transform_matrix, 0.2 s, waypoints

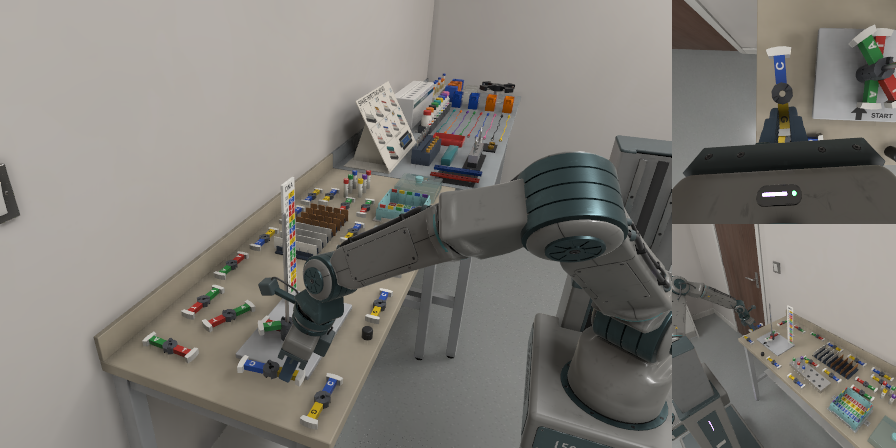R 243 -528 872, 4 -34 -94, -99 -12 0, 14. Base. Camera 815 -222 1491, -83 -32 -46, -37 93 2
matrix: 0.113 -0.993 0.039 0.243 -0.934 -0.120 -0.335 -0.528 0.338 0.001 -0.941 0.872; gripper: 0.014
base: 0.000 0.000 0.000

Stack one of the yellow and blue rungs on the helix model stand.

matrix: 0.275 -0.957 0.097 0.220 -0.900 -0.291 -0.324 -0.524 0.338 0.002 -0.941 0.922; gripper: 0.000
